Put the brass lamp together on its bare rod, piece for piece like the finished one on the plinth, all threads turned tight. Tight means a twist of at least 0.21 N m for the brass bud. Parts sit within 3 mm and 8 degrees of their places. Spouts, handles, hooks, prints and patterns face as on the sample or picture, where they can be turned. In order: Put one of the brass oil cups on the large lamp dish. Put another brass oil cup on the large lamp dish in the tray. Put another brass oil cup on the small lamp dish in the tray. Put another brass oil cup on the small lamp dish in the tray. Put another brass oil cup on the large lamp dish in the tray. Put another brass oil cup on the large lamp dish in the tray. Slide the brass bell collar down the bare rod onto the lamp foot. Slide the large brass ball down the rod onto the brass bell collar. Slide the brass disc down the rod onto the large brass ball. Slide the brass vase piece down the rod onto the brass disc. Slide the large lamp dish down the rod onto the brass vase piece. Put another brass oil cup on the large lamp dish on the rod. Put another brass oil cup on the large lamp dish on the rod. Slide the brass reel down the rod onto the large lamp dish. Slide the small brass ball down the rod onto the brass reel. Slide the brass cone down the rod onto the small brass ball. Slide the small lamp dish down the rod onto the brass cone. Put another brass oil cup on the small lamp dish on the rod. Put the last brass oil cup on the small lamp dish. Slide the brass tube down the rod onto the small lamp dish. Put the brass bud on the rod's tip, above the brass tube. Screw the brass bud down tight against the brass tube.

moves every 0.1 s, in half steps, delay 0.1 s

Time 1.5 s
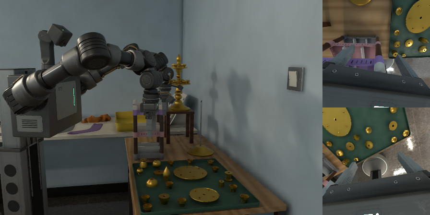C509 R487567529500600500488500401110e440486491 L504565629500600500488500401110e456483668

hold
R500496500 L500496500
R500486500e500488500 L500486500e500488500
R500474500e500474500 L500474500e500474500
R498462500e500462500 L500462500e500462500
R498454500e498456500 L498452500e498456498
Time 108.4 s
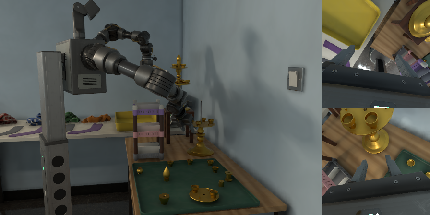C509 R533593622535577554584500445050e494516525 L472524757500600500551500414110e410442760

R437564444500480500500
R437558439500480500500e470494466
R437552438500482500500e474490469
R442554441500486500500
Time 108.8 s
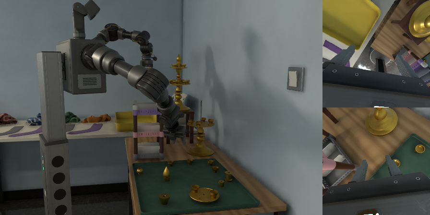C509 R519606609526577558591500459050e487515518 L472524757500600500551500414110e410442760

R450558450500490500500
R469554470500494500500
R485544487
R497524497
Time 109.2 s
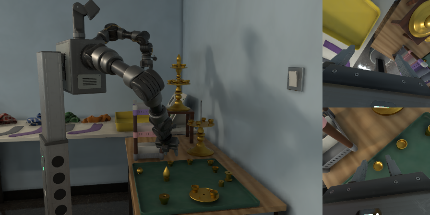C509 R511616600523577560594500465050e484517516 L472524757500600500551500414110e410442760

R499508498500500500500
hold
R500498500
hold
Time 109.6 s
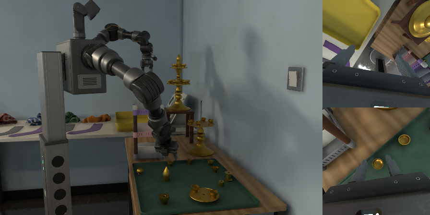C509 R510619600523577560594500465050e484519517 L472524757500600500551500414110e410442760

hold
R502500501
hold
hold
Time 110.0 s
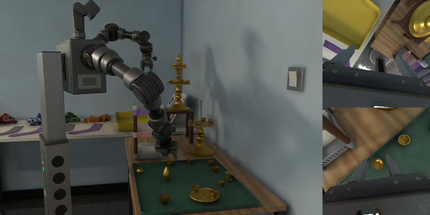C509 R510619600523577560594500465050e484519517 L472524757500600500551500414110e410442760

hold
R500518500
R501534498
R499538498
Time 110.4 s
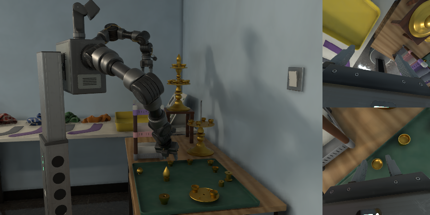C509 R511622600522576560594500465050e484522518 L472524757500600500551500414110e410442760

R501530498
R500518500
hold
R498500499
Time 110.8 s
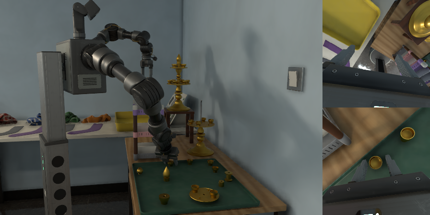C509 R511627600522576560594500465050e484524519 L472524757500600500551500414110e410442760

R498498499500500500460
R500500500500500500460
R500500500500500500460
hold
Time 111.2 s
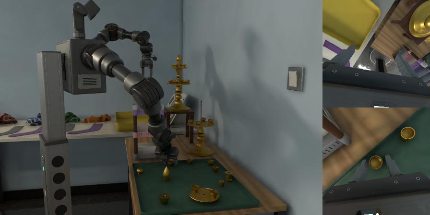C509 R510627600522576560594500465042e484525519 L472524757500600500551500414110e410442760

R500498500500500500466
hold
R500496500
R501478502
R507454506
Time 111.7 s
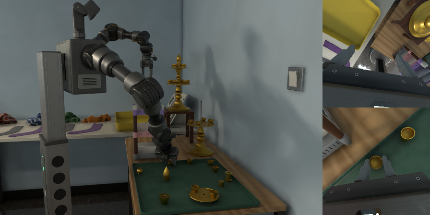C509 R510626600522577560594500465032e484523519 L472524757500600500551500414110e410442760

R520432516
R531422528500502500500
R547424545
R559436555500502500500
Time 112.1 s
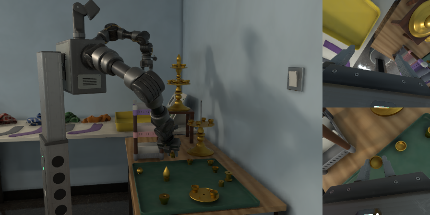C509 R516612604523577560593500464032e486516518 L472524757500600500551500414110e411442760

R563442561500502500500e536492534
R563444562500504500500
R554438564
R544430563
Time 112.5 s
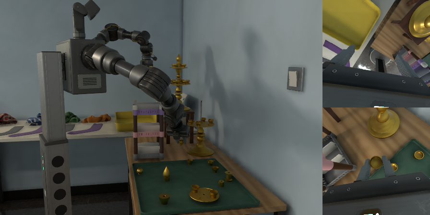C509 R529599617524576560593500462032e494515525 L472524757500600500551500414110e411442760

R534422560
R528420560
R526424566500502500500
R526434574500508500500
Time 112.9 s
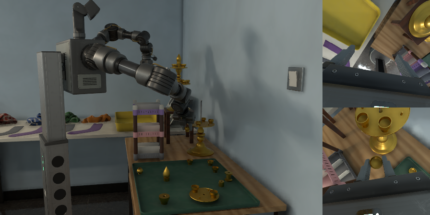C509 R535585628525576560593500462032e499513530 L472524757500600500551500414110e411442760

R529450584500518500500e544496576
R532466591500524500500
R532482597500528500500
R532498597500532500500
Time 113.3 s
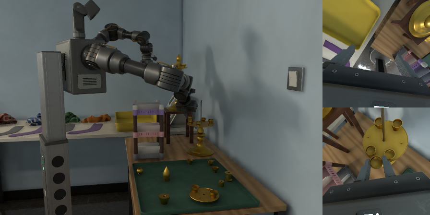C509 R542573648532576556587500450032e510513551 L472524757500600500551500414110e410442760

R529512592498534499500
R527520583498532499500
R518528558501522498500
R510530530501512498500
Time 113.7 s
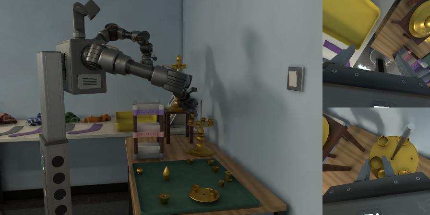C509 R548575665543577548575500433032e513517569 L472524758500600500551500414110e410442760

R504520507
hold
R499502498
hold
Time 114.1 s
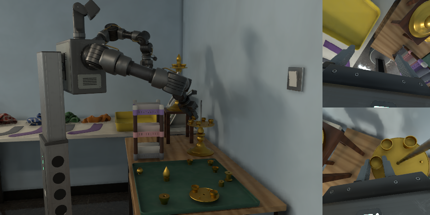C509 R550579669546576545571500429032e513520575 L472524757500600500551500414110e410442760

hold
hold
hold
R499500498
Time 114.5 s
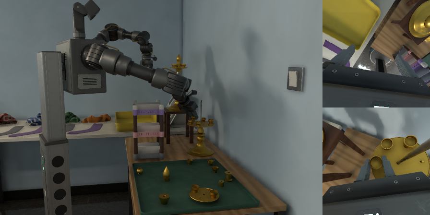C509 R549580669546576545571500429032e513520575 L472524758500600500551500414110e410442760

hold
hold
hold
R499506502
R499512502e499502502
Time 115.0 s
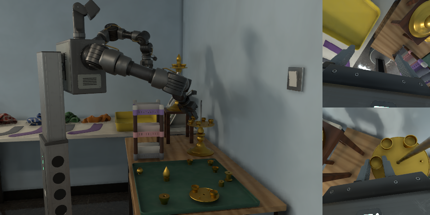C509 R549580669546576545571500429032e513520574 L472524757500600500551500414110e410442760

R498516499e499502502
R500512500
R498508499
hold
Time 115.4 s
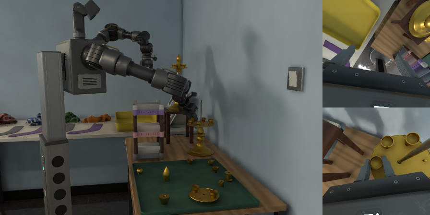C509 R549583669546576545571500429032e513521575 L472524757500600500551500414110e410442760

hold
hold
R500500500500500500510
hold
hold
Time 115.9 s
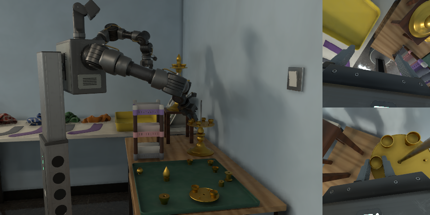C509 R549583669546576545571500429040e513521575 L472524757500600500551500414110e410442760

hold
R493488494
R484468483
R476448462500498500507
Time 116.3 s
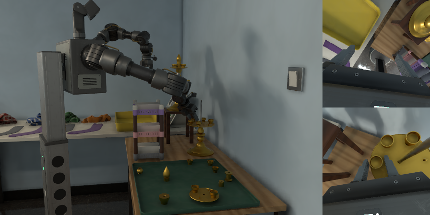C509 R549582669546577545571500430042e513521574 L472524757500600500551500414110e410442760

R470440439500492500500
R474452419500484500500
R483482403499474502500
R493516396499470502500
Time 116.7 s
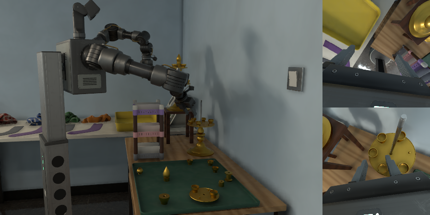C509 R543571658543576548575499434049e512515561 L472524758500600500551500414110e410442760

R500538396500470500500e456488389
R499556404500472500500
R496568415502476501500
R490580422500480500500
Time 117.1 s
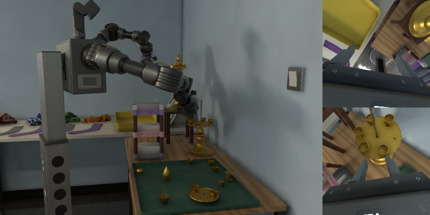C509 R542580634530577557588500453049e502513535 L472524757500600500551500414110e411442760

R489584426500484500500
R486586427500486500500
R485586425500486500500
R484586428500486500500
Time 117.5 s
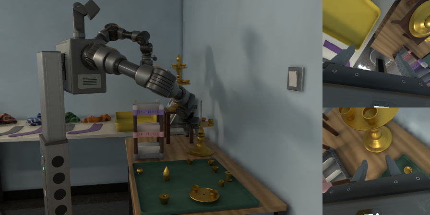C509 R540596620524577560593500463049e497515529 L472524757500600500551500414110e410442760

R485584437500488500500
R489578453500492500500
R493566473500496500500
R497542491500498500500
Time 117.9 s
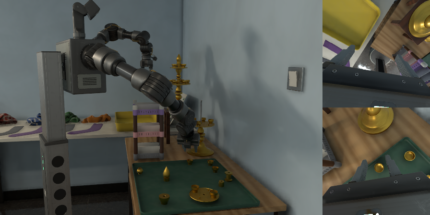C509 R537614607518577562596500471049e492521526 L472524757500600500551500414110e411442760

Re504504507
R500502500
hold
hold
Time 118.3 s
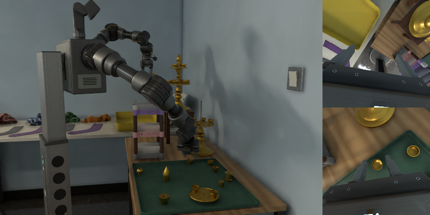C509 R537619605518576562596500472049e493523528 L472524757500600500551500414110e411442760

R499516498
R497534497
R496538499
R498530499
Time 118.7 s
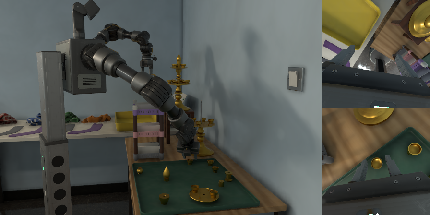C509 R536623605518577562596500472049e492525529 L472524757500600500551500414110e411442760

R500516500
R500506500
hold
R500500500500500500460
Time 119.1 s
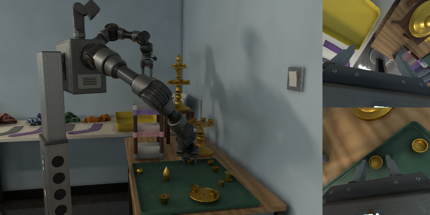C509 R536627605518577562596500472049e492528531 L472524757500600500551500414110e411442760

R500498500500500500460
R500498500500500500460
R500500500500500500468
R500496500
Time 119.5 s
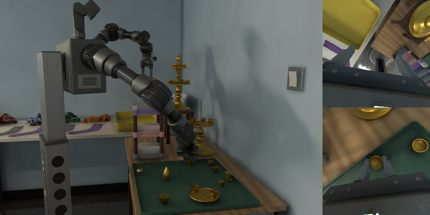C509 R536627605518577562596500472031e492528531 L472524757500600500551500414110e411442760

R501474502
R507450506
R515426519500498500500
R528414533500496500500
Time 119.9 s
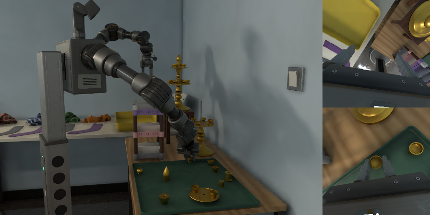C509 R537622606518577562596500472031e493525529 L472524757500600500551500414110e411442760

R545416551500494500500
R555428562500492500500
R558432565500494500500
R557426561e540474547
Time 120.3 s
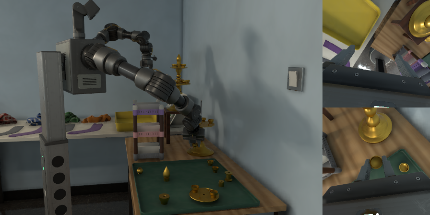C509 R545605615516576563597500476031e498519532 L472524757500600500551500414110e411442760

R553418553
R548414550500502500500
R543420559500504500500
R544428569500504500500
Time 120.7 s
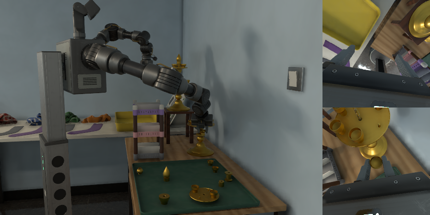C509 R557588627515576563597500476031e505513541 L472524757500600500551500414110e411442760

R542450575
R537472573500502500500
R523500550
R511516526
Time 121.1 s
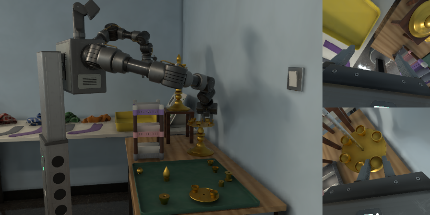C509 R565577642516577562597500475031e512510555 L472524758500600500551500414110e411442760

R504516507
hold
hold
hold
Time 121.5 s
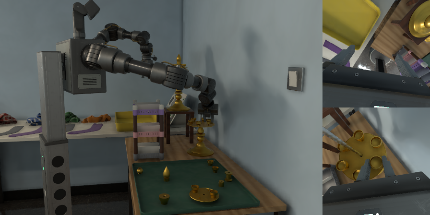C509 R567580645516576562597500474031e513512559 L472524757500600500551500414110e411442760

R499506502
R499514502
R498516501
R498514499
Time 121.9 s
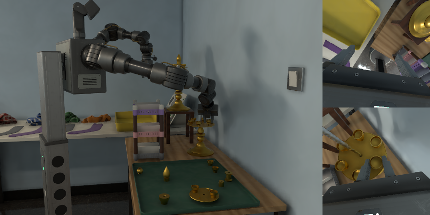C509 R567581646516576562597500474031e513512560 L472524758500600500551500414110e411442760

R500508500
hold
hold
R500500500500500500511
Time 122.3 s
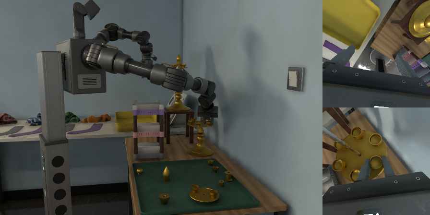C509 R567583646517576562597500474031e512513560 L472524757500600500551500414110e411442760

hold
hold
hold
hold
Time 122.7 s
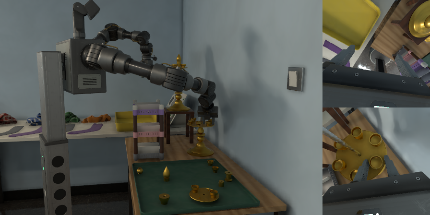C509 R567583646516576562597500474042e512513560 L472524757500600500551500414110e411442760

hold
R497492489
R492478471500502500500
R491466445500504500510
R491462418500506500500e481470423
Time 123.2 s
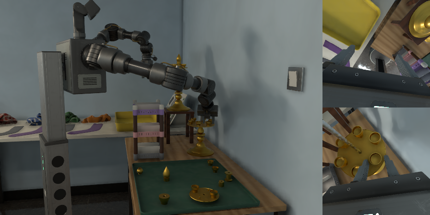C509 R566580642517576562596500473042e512512557 L472524758500600500551500414110e411442760

R497480403500512500500e474476419
R510514403500520500500e472494433
R522542406500526500500
R527558408500528500500
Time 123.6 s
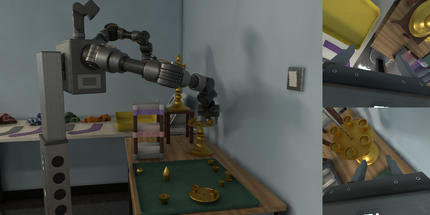C509 R568581619526577559592500460052e505509539 L472524757500600500551500414110e410442760

R527562408500528500500
R523560402500528500500
R517552399500528500500
R514546398500528500500
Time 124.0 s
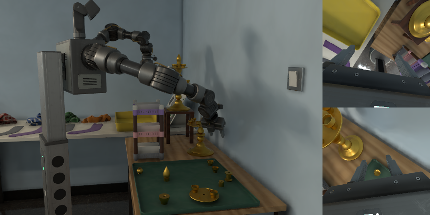C509 R572592602536577553583500444052e501512533 L472524758500600500551500414110e410442760

R512544395500528500500
R512542395500528500500
R511538393500530500500
R510536390500532500500
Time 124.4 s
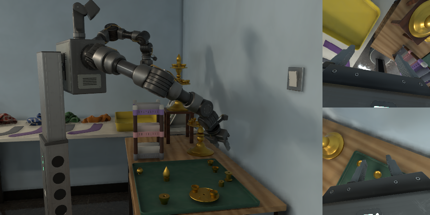C509 R575601579546577545570501428052e495515526 L472524757500600500551500414110e410442760

R507536392499532498500e483502480
R506542402499530498500
R506546425500524500500
R500550456500514500500
